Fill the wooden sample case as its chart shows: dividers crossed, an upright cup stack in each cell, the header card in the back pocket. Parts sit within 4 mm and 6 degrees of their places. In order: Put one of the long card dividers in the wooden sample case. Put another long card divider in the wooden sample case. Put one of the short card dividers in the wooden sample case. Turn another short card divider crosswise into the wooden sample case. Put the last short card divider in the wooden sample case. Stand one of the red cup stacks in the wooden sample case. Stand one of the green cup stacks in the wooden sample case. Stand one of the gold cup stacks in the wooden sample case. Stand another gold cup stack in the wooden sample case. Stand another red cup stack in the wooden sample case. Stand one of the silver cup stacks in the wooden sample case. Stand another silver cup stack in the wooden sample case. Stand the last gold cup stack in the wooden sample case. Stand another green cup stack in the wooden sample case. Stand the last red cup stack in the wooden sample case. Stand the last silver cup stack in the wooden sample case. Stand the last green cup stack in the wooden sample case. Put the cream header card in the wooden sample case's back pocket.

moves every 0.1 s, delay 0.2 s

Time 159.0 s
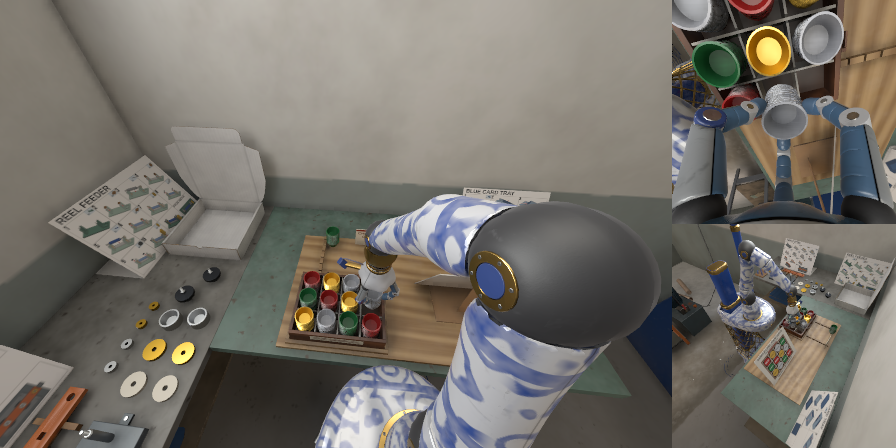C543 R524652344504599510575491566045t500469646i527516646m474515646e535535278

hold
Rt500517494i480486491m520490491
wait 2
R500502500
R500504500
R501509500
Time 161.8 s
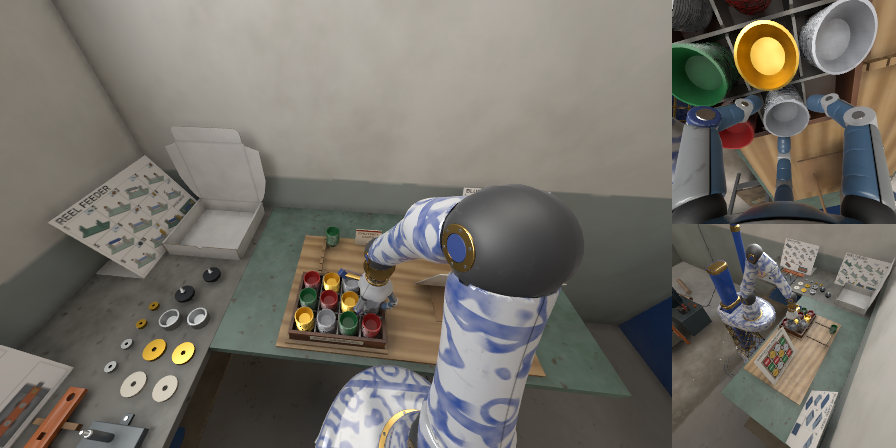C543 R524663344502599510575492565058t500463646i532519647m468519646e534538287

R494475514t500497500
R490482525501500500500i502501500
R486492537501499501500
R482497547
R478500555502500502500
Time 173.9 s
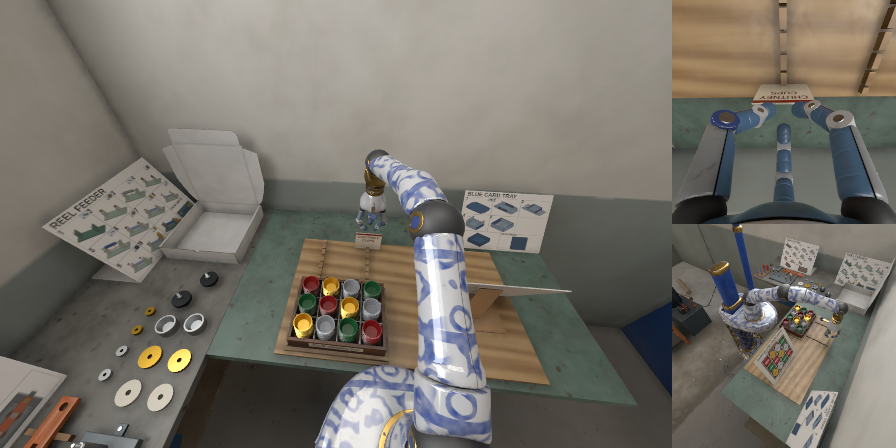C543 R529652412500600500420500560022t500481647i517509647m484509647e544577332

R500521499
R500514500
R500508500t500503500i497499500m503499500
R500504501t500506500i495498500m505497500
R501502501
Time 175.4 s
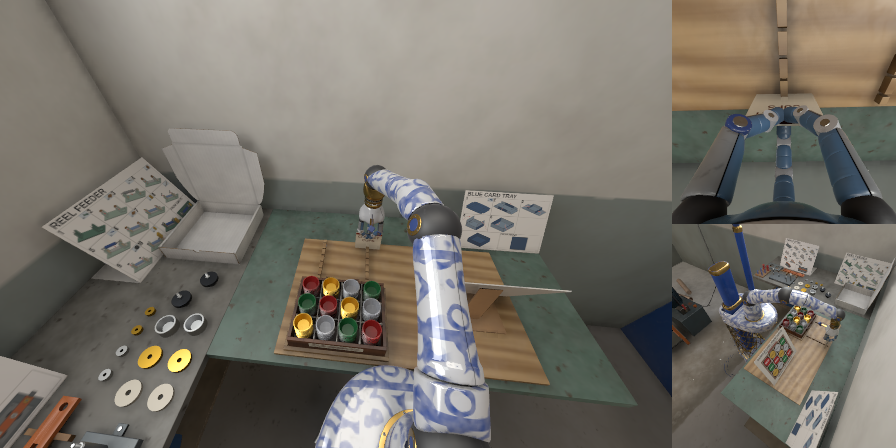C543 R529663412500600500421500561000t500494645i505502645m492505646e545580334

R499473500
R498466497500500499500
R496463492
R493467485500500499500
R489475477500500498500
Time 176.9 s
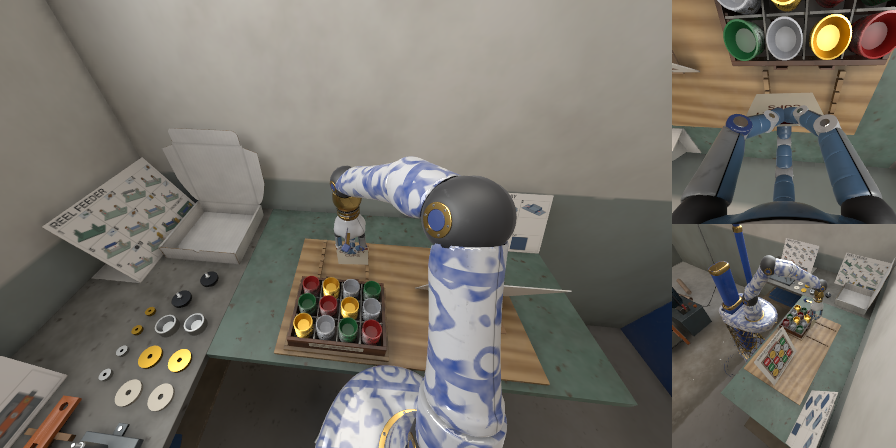C543 R508642372511599503421507561000t500494645i505502645m492505646e536546304

R497500495
R499500498499500500500
R500500500
hold
hold
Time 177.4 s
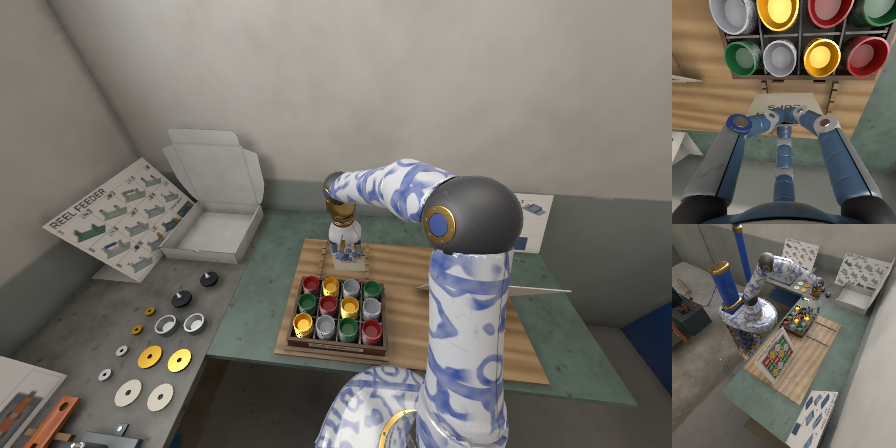C543 R507642369511599503421507561000t500494645i505502645m492505646e535545302

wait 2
R500503499
R500507498
R500512498499500500500
R500515497498499499500
R500514498
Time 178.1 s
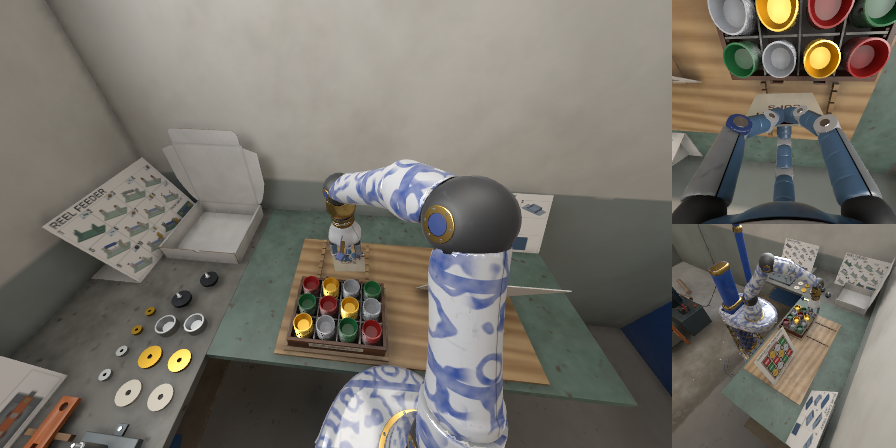C543 R507643368511599503421507561000t500494645i505502645m492505646e535545302

R500510499
R500507499
R500507498
R499505497500499500500
R498502496
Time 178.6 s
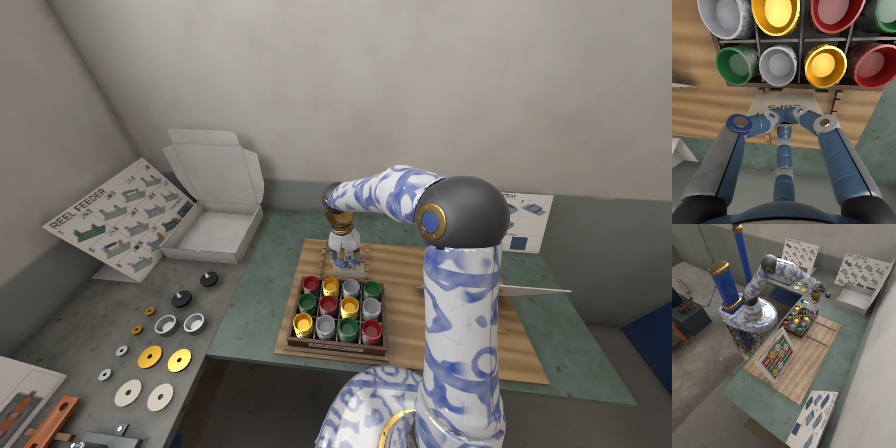C543 R507649367512599501421509560000t500494645i505502645m492505646e534547305

R496500497500499500500
R493500499
R490500500500501501500e501502503
R489500500500502502500
R492501500500503502500
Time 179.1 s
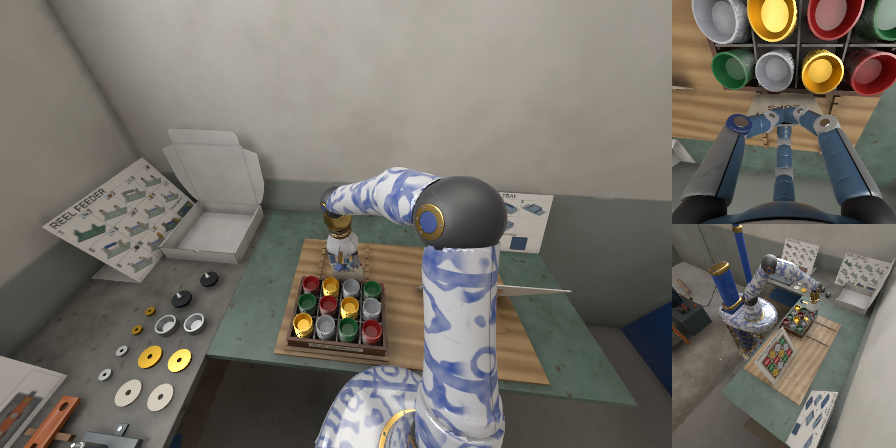C543 R505651366512599501420509559000t500494645i505502645m492505646e533547305

R493502500500503502500
R497503500
R500504500500500502500
R503507501501499504500
R504509501501498505500
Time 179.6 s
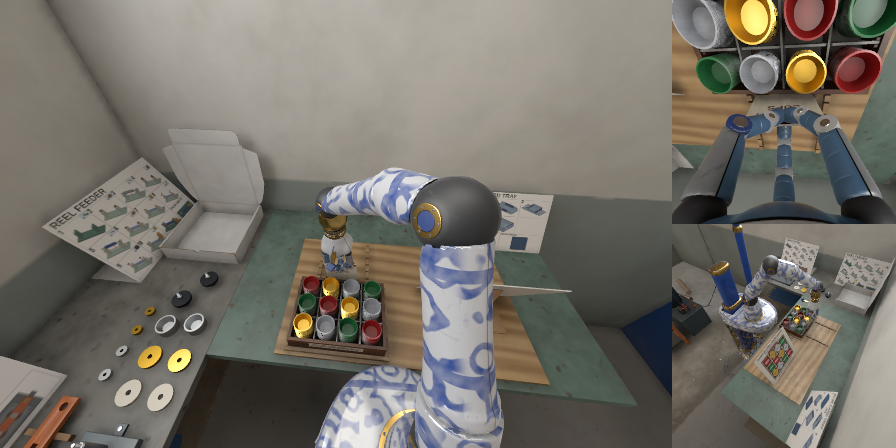C543 R501651366509600501422507562000t500494645i505502645m492505646e533548307

R505511501501499506500
R504512500500500505500
R503511500500500504500
R502508500
R501505500
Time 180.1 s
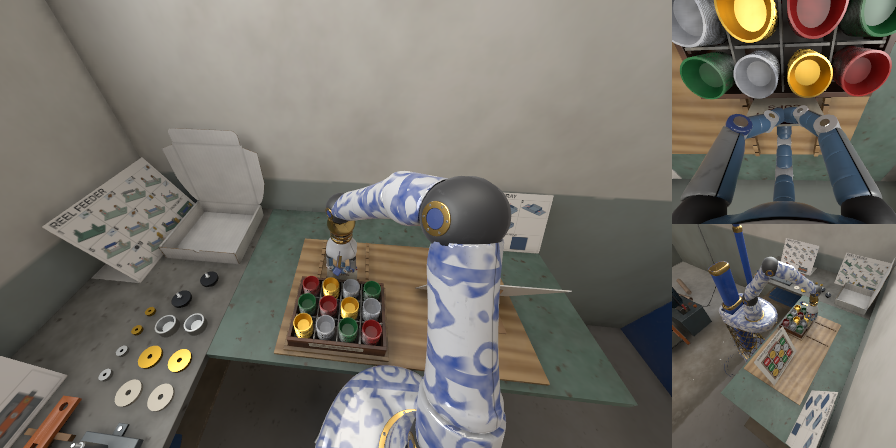C543 R502656367501600502421500561000t500494645i505502645m492505646e537549307

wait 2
R500499500t500522485i474485477m528483477
Rt500508496i490494494m511494494
R500499500t500499500i501500500m499500500
R500498500t500499500i501501500m499500500
R500496500t500499499i501501499m499500499
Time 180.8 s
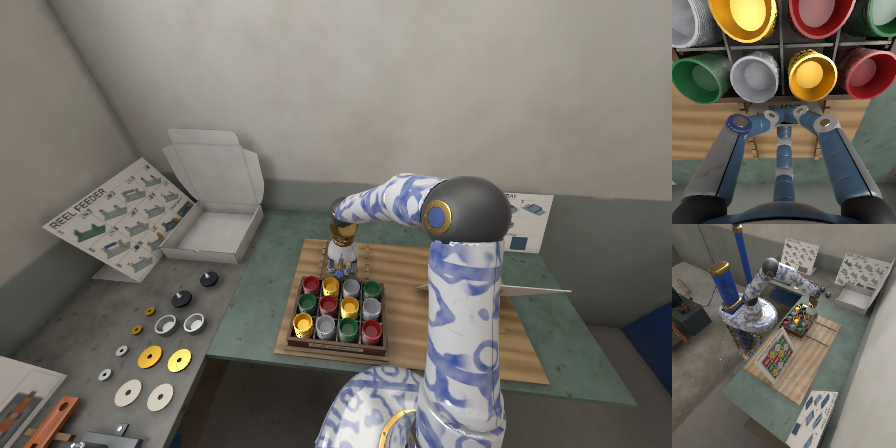C543 R503659367500600502421498561000t500494646i506503646m492505646e538549308

R500493500t500498499i501501499m500501499
R500486500t500495500i505503500m497502499
R500479498t500497500i503502500m498501499
R500470492t500492501i507505501m493503500
R498464486t500488501i511507501m490506501
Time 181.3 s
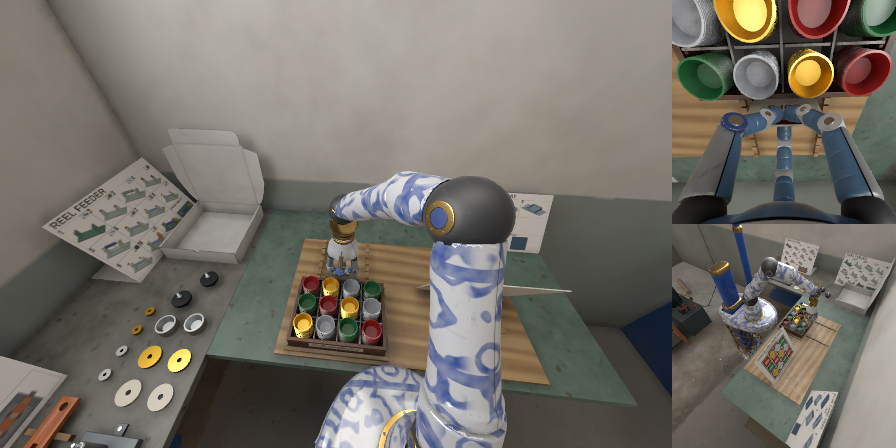C543 R503655367500600502421498561007t500489645i509504645m489507646e538548307

R497461476t500483501i515509501m486508501
R497462466499500500500t500482500i516509500m485509500
R496467457498500500500t500482500i516510500m484509500
R495474453t500482500i516510500m484509500
R495483457t500483500i516510500m484509500
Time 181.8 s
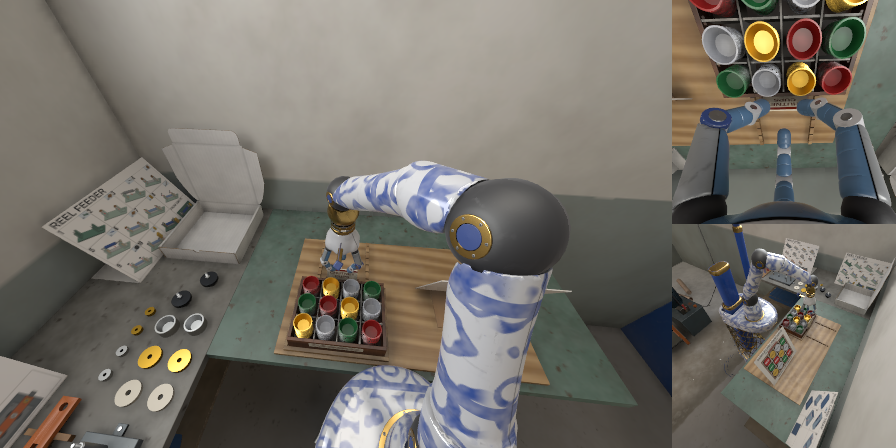C543 R502635355500600503421498561048t500467647i527515647m472516647e537537286

R496490464498500500500t500483500i516509500m484509500
R498495476t500487500i513507500
R499498485
R500500493
hold
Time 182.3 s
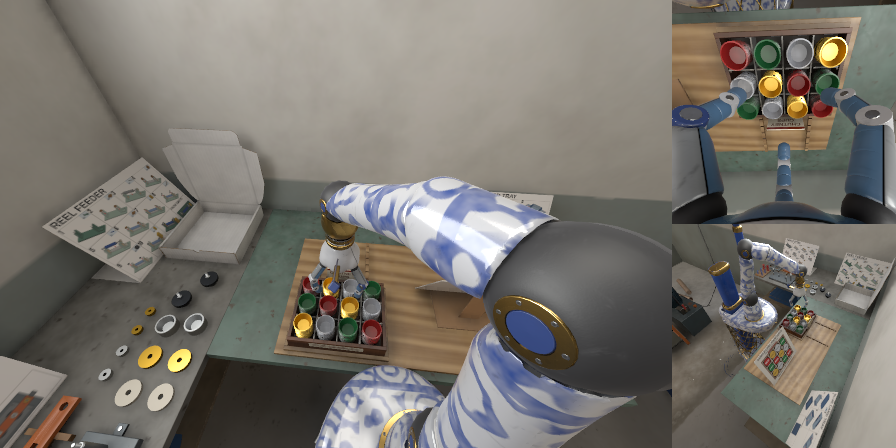C543 R500629338500600501421499561097t500443647i548528647m451528647e535534271

R500500500
hold
hold
hold
hold
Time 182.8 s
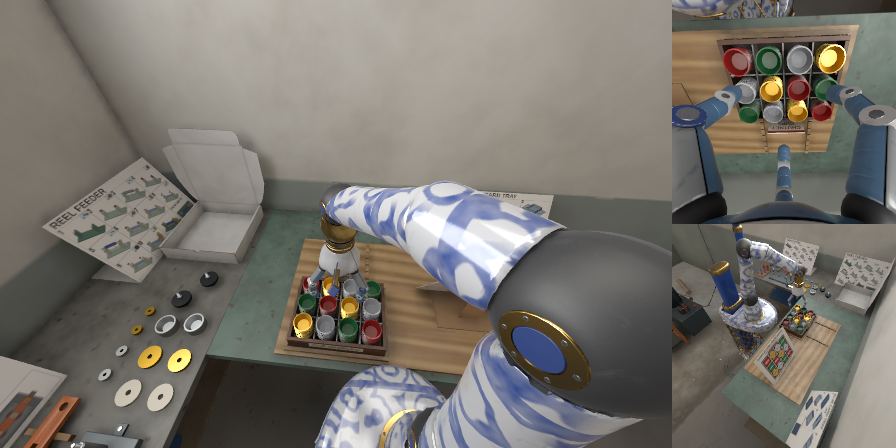C543 R500629336500600500421500561103t500440647i552530647m449529647e535534269

hold
hold
hold
hold
hold
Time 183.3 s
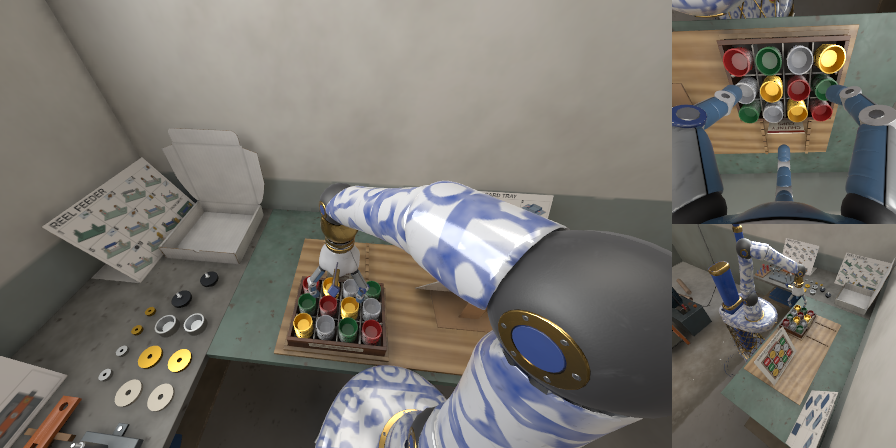C543 R500629336500600500421500561103t500440647i552530647m449529647e535534269

done
